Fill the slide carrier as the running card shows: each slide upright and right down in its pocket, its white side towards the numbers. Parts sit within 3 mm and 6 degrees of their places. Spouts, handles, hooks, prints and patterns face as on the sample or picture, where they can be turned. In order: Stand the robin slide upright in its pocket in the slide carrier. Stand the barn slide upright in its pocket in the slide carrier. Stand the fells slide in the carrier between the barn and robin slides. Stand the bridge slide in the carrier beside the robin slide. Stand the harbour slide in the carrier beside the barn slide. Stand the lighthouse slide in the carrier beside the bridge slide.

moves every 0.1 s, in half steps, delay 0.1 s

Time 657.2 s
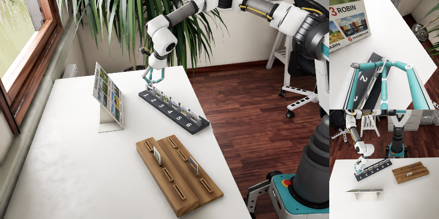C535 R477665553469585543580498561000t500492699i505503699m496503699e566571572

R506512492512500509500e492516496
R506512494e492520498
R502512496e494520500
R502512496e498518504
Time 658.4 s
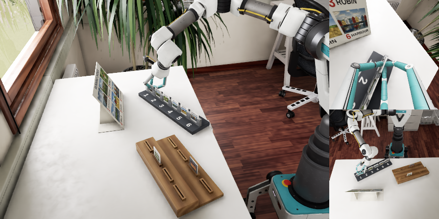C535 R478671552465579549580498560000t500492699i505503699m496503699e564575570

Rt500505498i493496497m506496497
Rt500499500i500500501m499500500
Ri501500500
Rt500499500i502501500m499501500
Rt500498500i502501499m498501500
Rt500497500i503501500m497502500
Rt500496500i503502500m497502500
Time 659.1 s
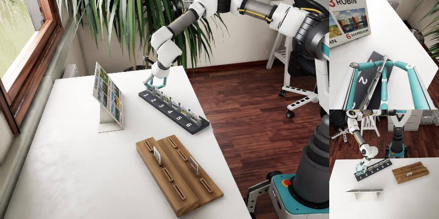C535 R478671552465579549580498560005t500489699i507504699m494505699e564575570

Rt500498500i504502500m495502500
hold
Ri503501500
hold
Rt500500501
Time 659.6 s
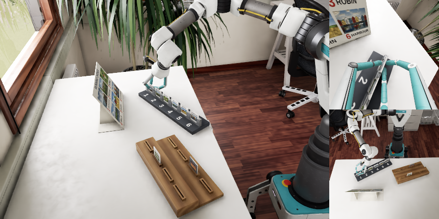C535 R478671552465579549580498560015t500486699i512507699m488507699e564575570

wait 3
R502490498t500497500i503502501m497502501
R504478498t500491500i508505501m492505501
R512458499t500486499i512507500m487507500
R522438499t500486500i512507500m487507500
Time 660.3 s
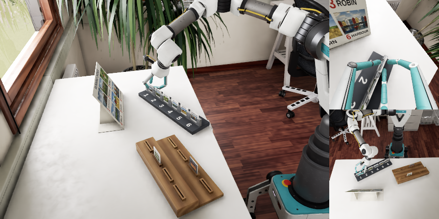C535 R478669552465579549580498560032t500477700i519511700m481511700e565574571

R536418500
R548406501
R552408501m499501500
R552416501
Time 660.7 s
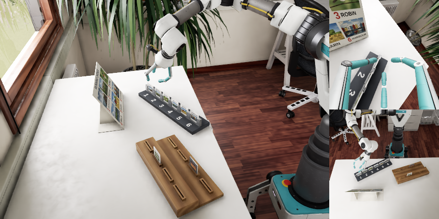C535 R483657553464579549579498561050t500469700i527515700m473515700e569570575

R542436500
R530454500
hold
R508488498
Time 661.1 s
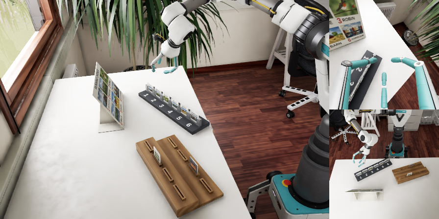C535 R490647553464579549579498561050t500469700i527515700m473516700e574565579

hold
R502496496
hold
hold
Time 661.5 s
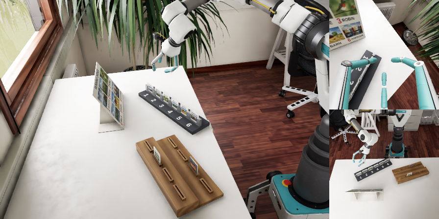C535 R490646553465579549580498560050t500469700i527515700m473516700e575564579

hold
hold
hold
hold
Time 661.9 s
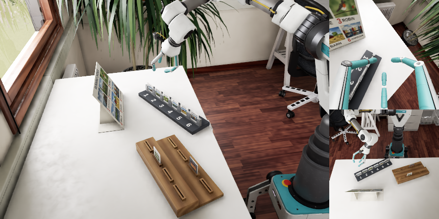C535 R490646553465580549580498560050t500469700i527515700m473516700e575564579

done
